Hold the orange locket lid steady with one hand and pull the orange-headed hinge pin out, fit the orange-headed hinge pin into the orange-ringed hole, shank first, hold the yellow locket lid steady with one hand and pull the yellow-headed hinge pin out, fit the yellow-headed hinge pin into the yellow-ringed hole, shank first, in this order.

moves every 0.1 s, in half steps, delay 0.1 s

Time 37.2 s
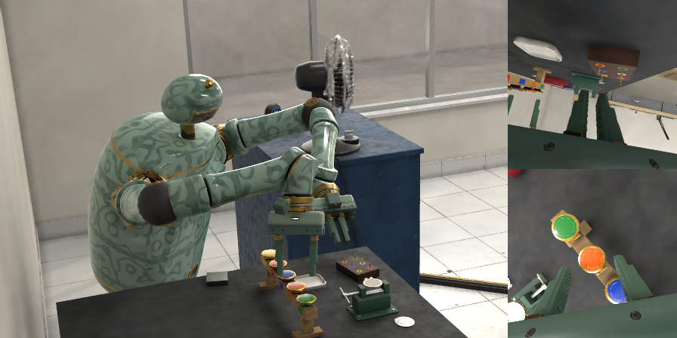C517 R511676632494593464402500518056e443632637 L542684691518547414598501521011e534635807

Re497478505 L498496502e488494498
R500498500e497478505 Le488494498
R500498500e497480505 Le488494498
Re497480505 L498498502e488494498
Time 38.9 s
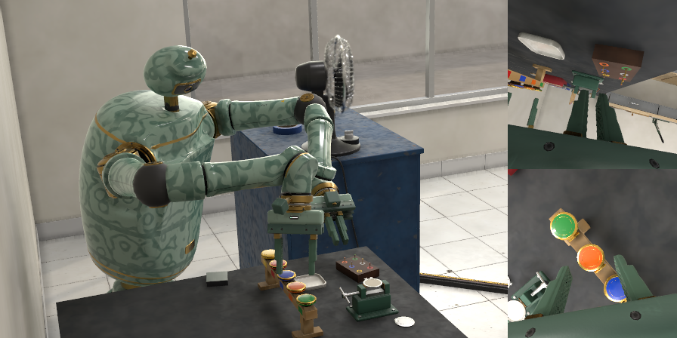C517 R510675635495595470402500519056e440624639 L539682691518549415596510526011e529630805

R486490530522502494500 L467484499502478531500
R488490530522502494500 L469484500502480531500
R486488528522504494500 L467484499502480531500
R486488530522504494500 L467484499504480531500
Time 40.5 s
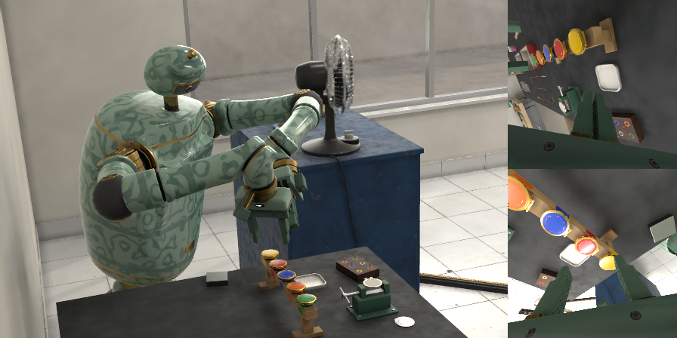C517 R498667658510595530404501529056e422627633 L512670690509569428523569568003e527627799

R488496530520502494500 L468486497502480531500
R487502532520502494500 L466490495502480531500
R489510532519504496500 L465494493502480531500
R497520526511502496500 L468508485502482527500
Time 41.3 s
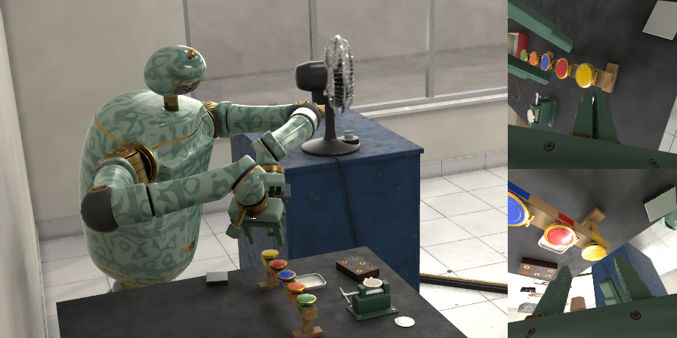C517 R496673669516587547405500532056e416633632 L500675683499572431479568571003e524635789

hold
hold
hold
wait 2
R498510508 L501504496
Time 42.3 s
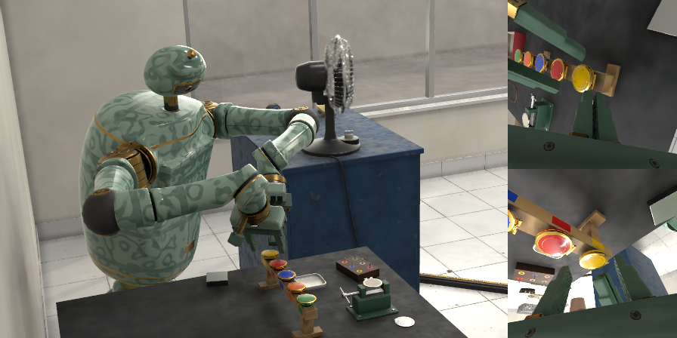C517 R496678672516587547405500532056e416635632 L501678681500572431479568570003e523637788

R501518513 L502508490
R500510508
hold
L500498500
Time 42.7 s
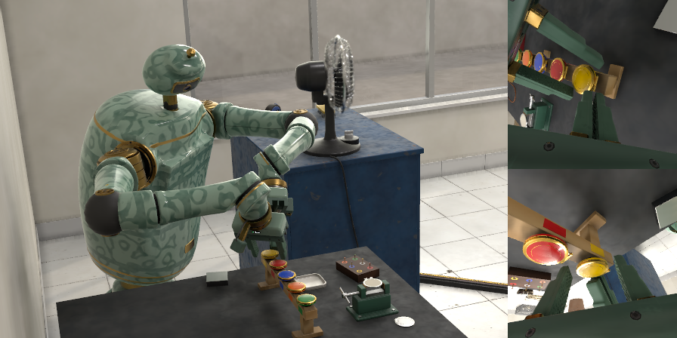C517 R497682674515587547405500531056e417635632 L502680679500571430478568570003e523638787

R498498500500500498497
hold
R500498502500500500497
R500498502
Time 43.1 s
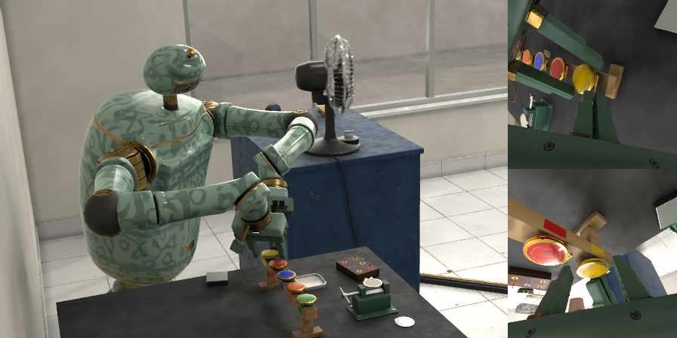C517 R497682674516587548405501531053e417635632 L502680679500571430478568570003e523638787

R500498500498500500497
R498500500
R498500502500500500497
hold
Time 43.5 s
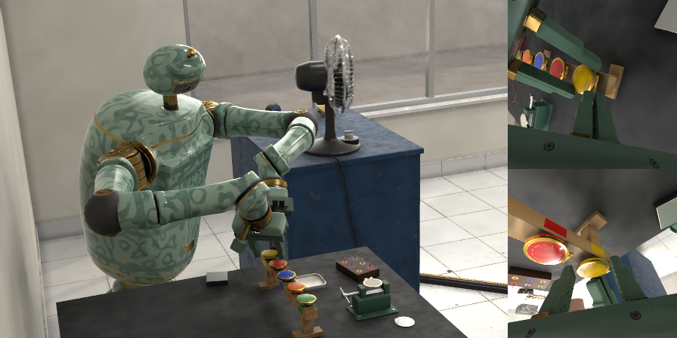C517 R497682674516587547405501531047e417635632 L502680679500571430478568570003e523638787

R500498500500500500497
hold
R500498500500500500497
hold
hold
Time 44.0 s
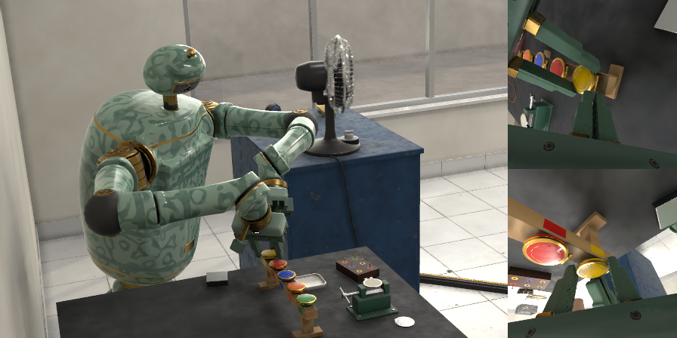C517 R497682674515587547405500531040e417635632 L502680679500571430478568570003e523638787

hold
L500500500500500500495
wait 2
L498498502
hold
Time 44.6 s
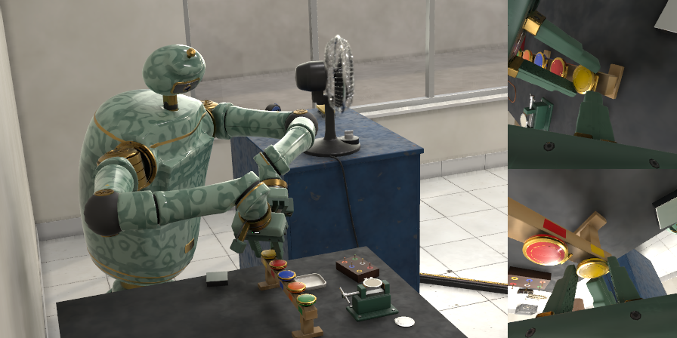C517 R497682674515587547405500531040e417635632 L502680679500571430478568570000e523638787

hold
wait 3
L500500500500500500510
L500500500500500500507
hold
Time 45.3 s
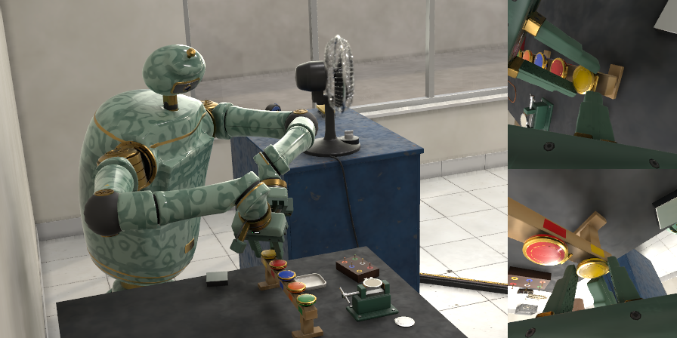C517 R497682674515587547405500531040e417635632 L502680679500571430478568570007e523638786

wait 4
L498500500
L498502498
L501504496
hold
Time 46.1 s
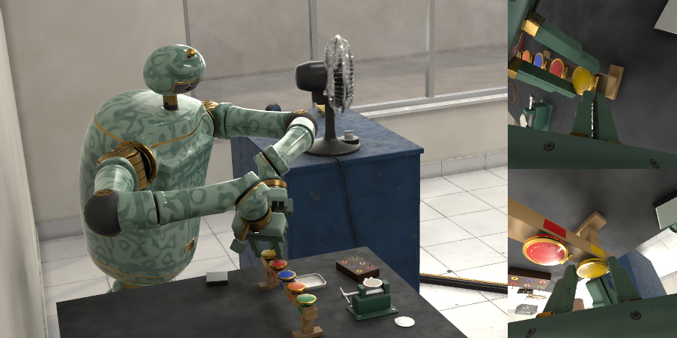C517 R497682674515587547405500531040e417635632 L501680679500571430478568570004e522639786

hold
L500500498500500500495
hold
hold
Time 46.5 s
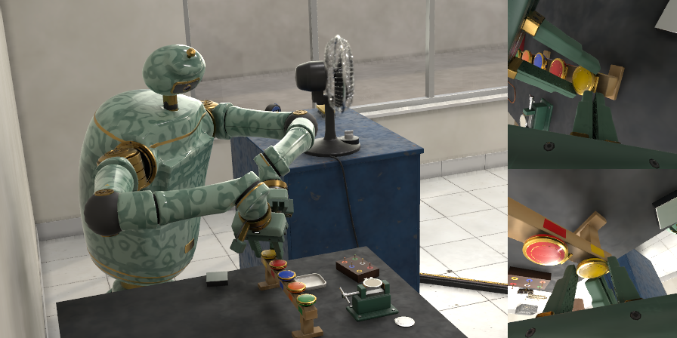C517 R497682674515587547405500531040e417635632 L502680678499571430478568570002e522639786

L502500500
L506500501
L508500502
L512500502
L515498505
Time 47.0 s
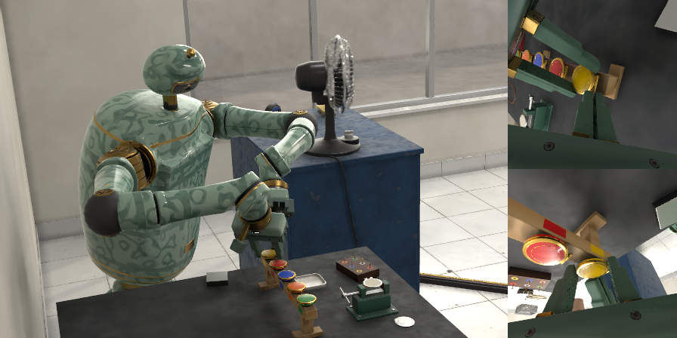C517 R497682674515587547405500531040e417635632 L502680679499571430478568570001e523639787

L515498505
hold
L504498501
L502498500
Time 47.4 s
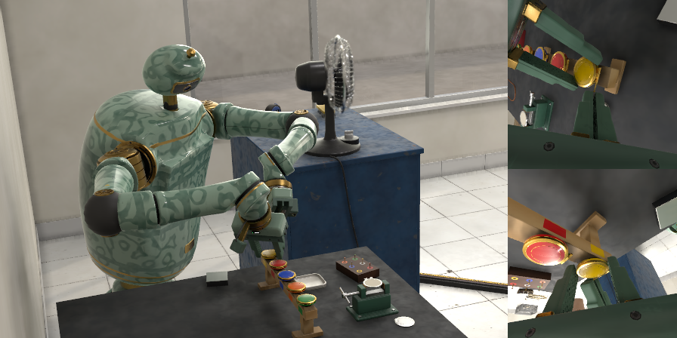C517 R497682674515587547405500531040e417635632 L504680679499571430478568570001e523639788

hold
L502498500500500498510
L502498500500500498507
hold
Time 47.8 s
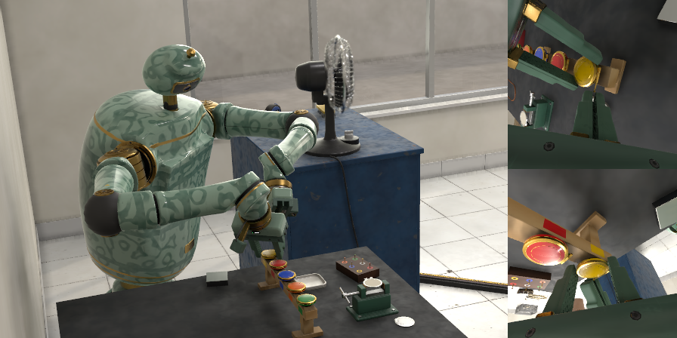C517 R497682674515587547405500531040e417635632 L505680679500572430479568570012e523639787

hold
L498500502498502502500
L498500500496510511500
L497500497494520519500
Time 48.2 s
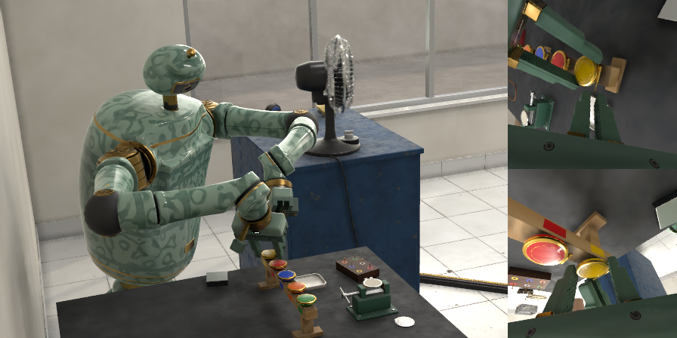C517 R497682674515587547405500531040e417635632 L504680679498571429479569570007e524640788

L497502497493524523500
L496502499493524525500
L497500497493524525500
L497500497493524525500
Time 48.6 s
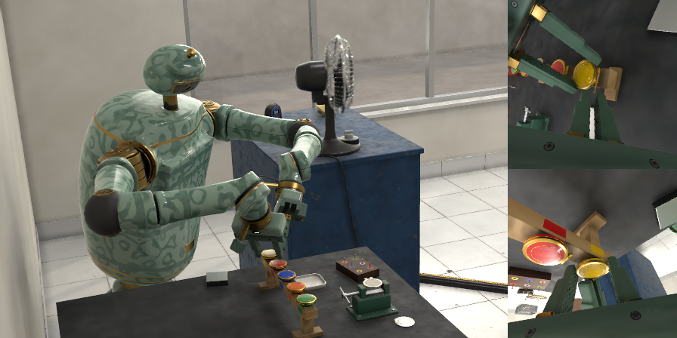C517 R497682674515587547405500531040e417635632 L504681679473565429479568570007e523649790

L497500497491524525500
L497500497491524523500
L496500499495514515500
hold
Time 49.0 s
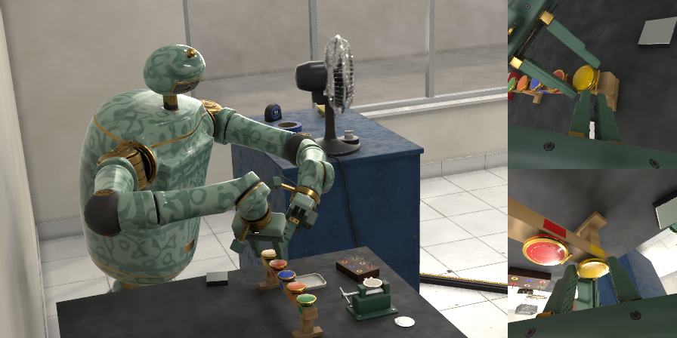C517 R497682674515587547405500531040e417635632 L504681678453555432479568570007e521656787

L500498502
hold
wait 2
L500500500
hold
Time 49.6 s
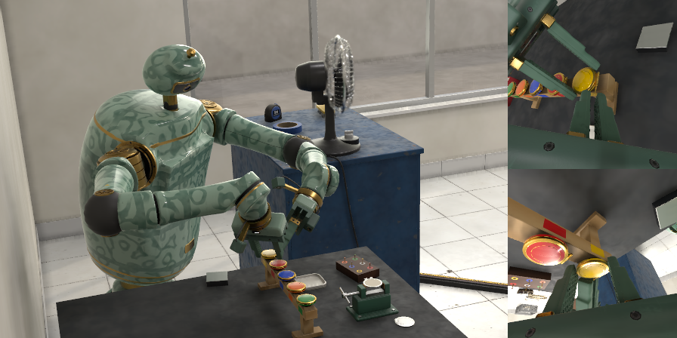C517 R497682674515587547405500531040e417635632 L503681678450554432478568570007e521657787

L500500500
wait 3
L498500502
hold
L500500502
hold
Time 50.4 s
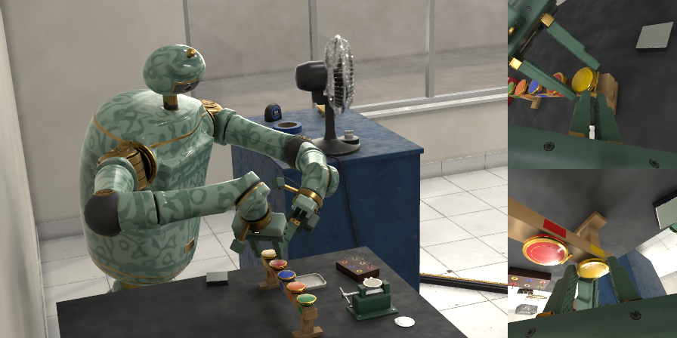C517 R497682674515587547405500531040e417635632 L503681678450554432478568570007e521657787

hold
L500498500500502500493
hold
hold
hold
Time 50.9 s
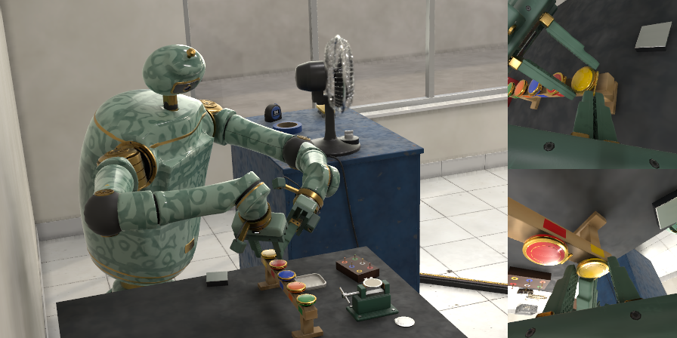C517 R497682674515587547405500531040e417635632 L503681678449554433479568570001e520657787

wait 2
L504500501
L510500502
L514500503
L518500504
L522500505
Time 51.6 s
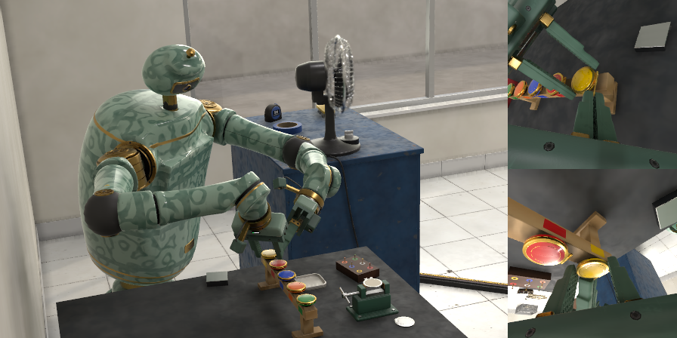C517 R497682674516587547405500531040e417635632 L504681678448553433480568570001e520657786

L523500507
L517498506
R500498500
hold
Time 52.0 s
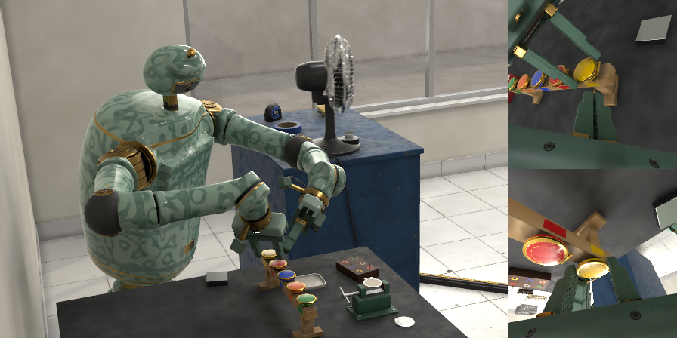C517 R497682674515587547405500531040e417635632 L507681679449553432479568570001e521656787

hold
L500500502
hold
R500498502500500500516 L513494505500500492500
L539484510501502478500
R500496500 L550480513500506469500
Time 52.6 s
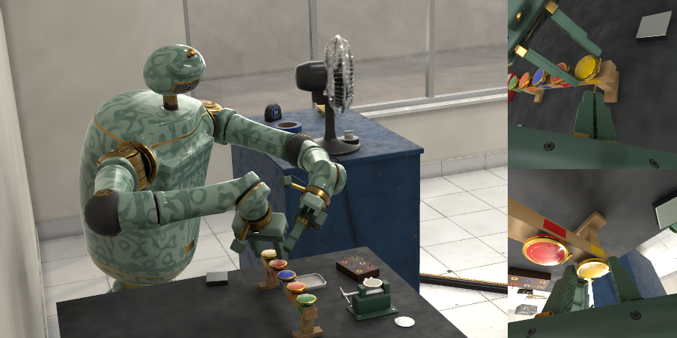C517 R497682674515587547405500531055e417635632 L509681680452556432482569570001e521656787

R498492500 L547486510501506465500
R498486498 L540492504502506464500
R497480497 L535496499502506464500
R497476497 L531500496502506464500
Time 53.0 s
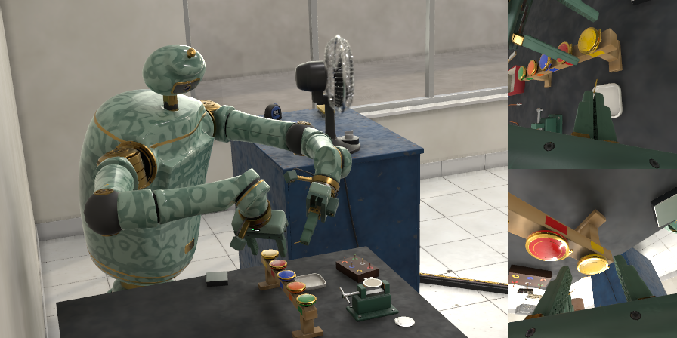C517 R497680673515587547405500531056e417634632 L520678681467568435507570571001e523645787

R497474497 L531500496500506463500
R497474495 L529500496500506463500
R499474496500502500500 L528502496502506464500
R497472495 L528502494502506464500
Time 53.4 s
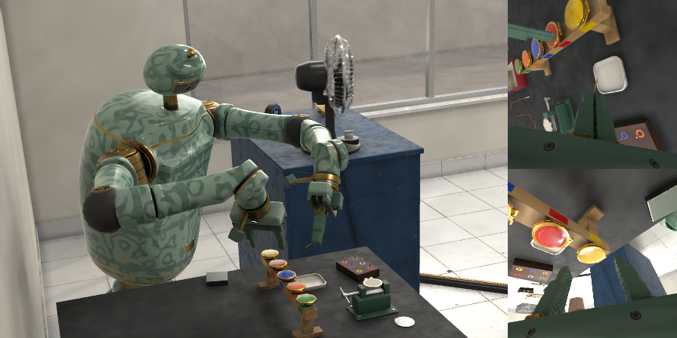C517 R496675672515587547405500531056e417633632 L526678680481575436526566570001e522641786

R497472495500504500500 L530500494502504464500
R497470493500506500500 L528500496501504465500
R497468493500506500500 L528498494500506463500
R497468493500508500500 L528500494500506463500
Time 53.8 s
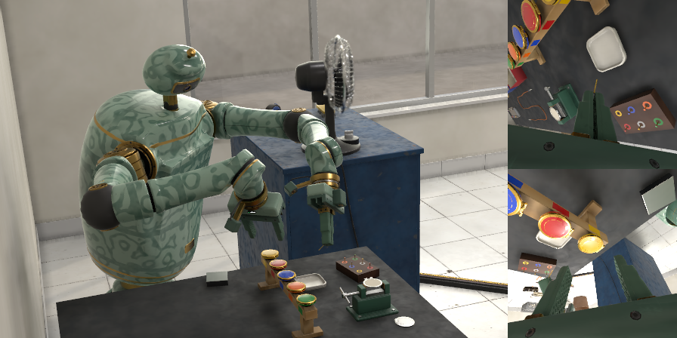C517 R496668671517587546406500535056e415631632 L533679679502578438548554569001e521636784

R497466493500510500500 L528500494502506464500
R497466493500512500500 L528500496502506464500
R498464491500514500500 L528498494500506463500
R497466493500514500500 L528500494499506465500
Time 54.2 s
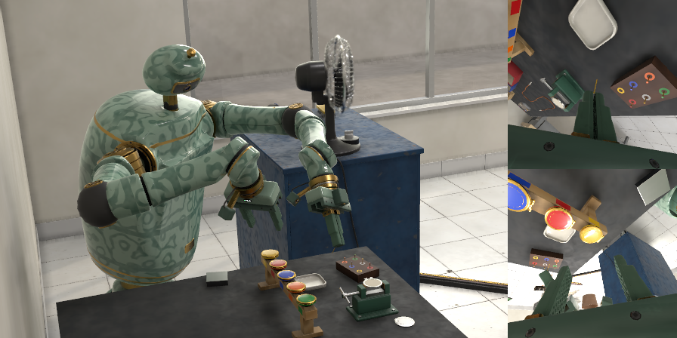C517 R496662669521587545409500542056e414630632 L539679677518576438562540567001e521633783

R497466493500512500500 L528502494501506465500
R497470493502510500500 L528504496502506464500
R497474493500510500500 L529508496502504464500
R499478494500510500500 L528518496501504465500
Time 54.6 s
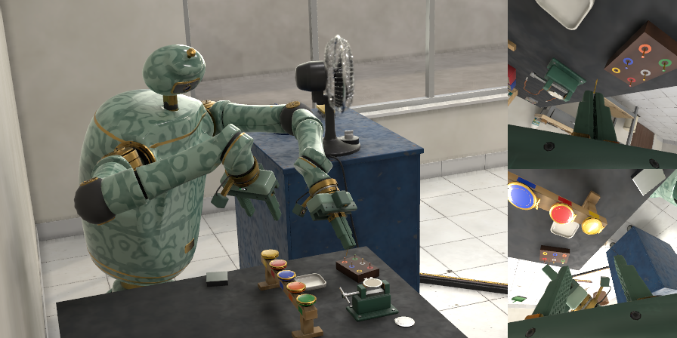C517 R495655667525587543414500550056e413628632 L545680676535570437574521564001e519631782

R499480496500508500500 L528530496501506467500
R498486498 L521530498499504475500
hold
hold
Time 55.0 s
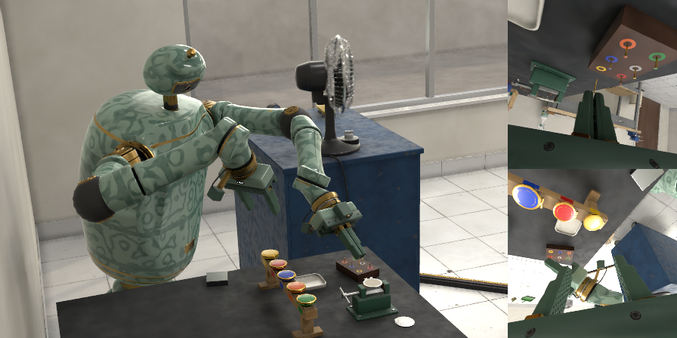C517 R495652666527587541416500554056e412628632 L550686675547561436578505562001e519634780

hold
hold
L500506502
L500510502
L499512504
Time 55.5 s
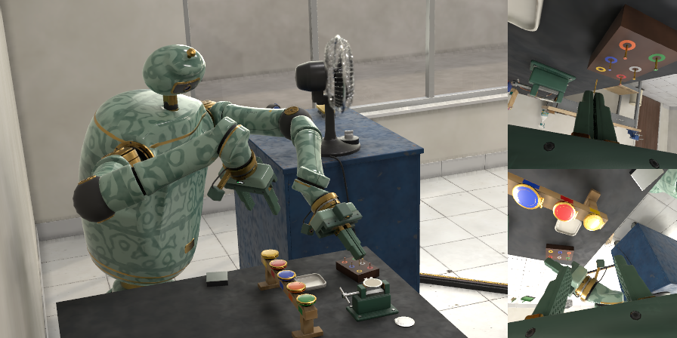C517 R495652666527587541416500554056e412627632 L550686675547561436578505562001e519635780

L499512504
hold
hold
hold
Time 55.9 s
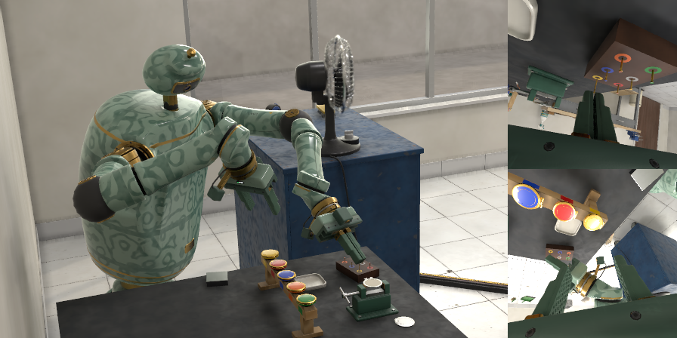C517 R495652666527587541416500554056e412627632 L550688676547561436578505562001e519636780

hold
L500500500
hold
L498504500
L498504502
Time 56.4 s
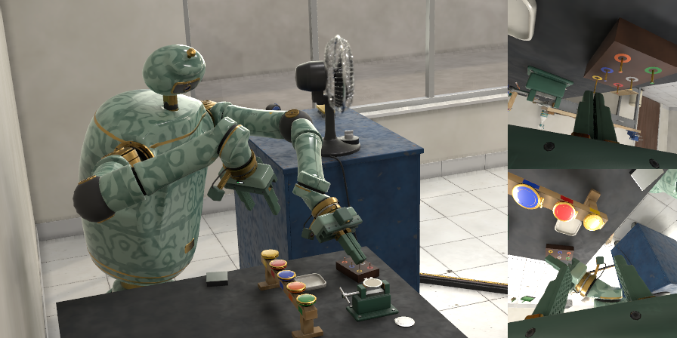C517 R495652666527587541416500554056e412627632 L551689675547561436578505562001e519636780

hold
hold
L500500500
hold
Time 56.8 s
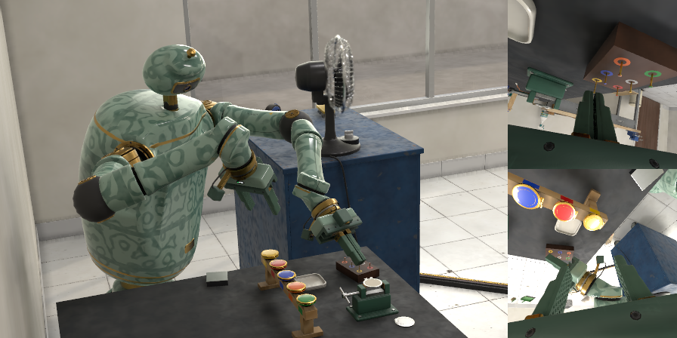C517 R495652666527587541416500554056e412627632 L551689676547561436578505562001e519637780

hold
L498500502
L498502502
L498506502
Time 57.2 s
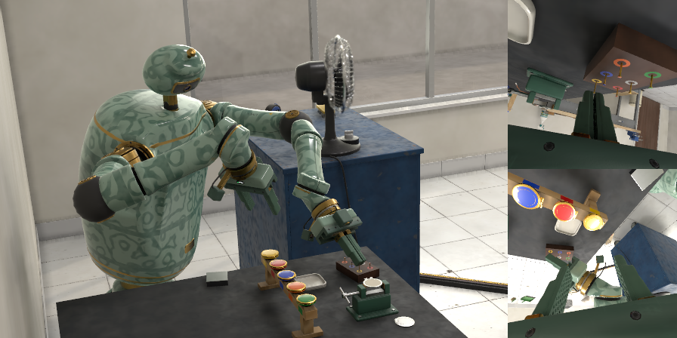C517 R495652666527587541416500554056e412627632 L550690676547561436578505562001e519637780

L500508502
hold
hold
L498502500500500500510
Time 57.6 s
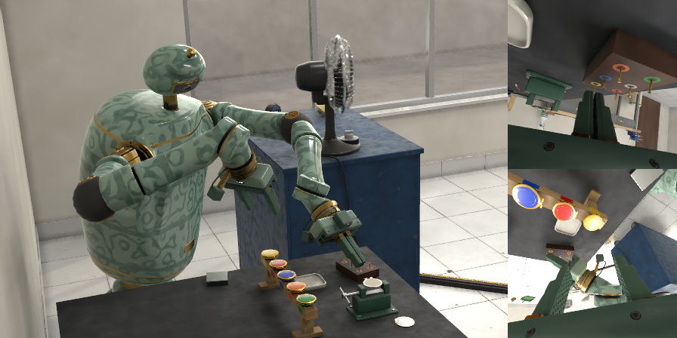C517 R495652666527587541416500554056e412627632 L550691676547561436578505562001e519637780

hold
hold
hold
hold
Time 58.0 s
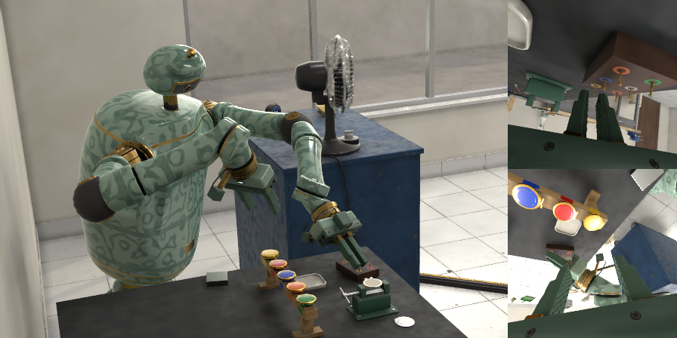C517 R495652666527587541416500554056e412628632 L550691676547561436578505562011e519638780

hold
L496476507
L491452512500500500508
L488438518
L485436521502500500513
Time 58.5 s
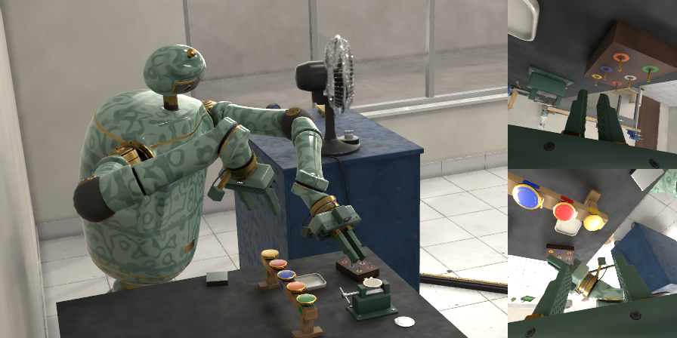C517 R495652666527587541416500554056e412627632 L549684677547561436578505562019e520631783

L484436525
L482434525500500500507
L483442523
L486456517
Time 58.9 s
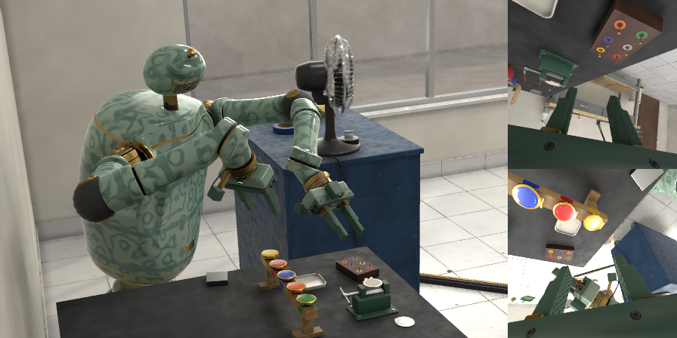C517 R495652666527587542416500554056e412628632 L546672682547561436578505562039e521623787

L494476509
L497490503
hold
hold
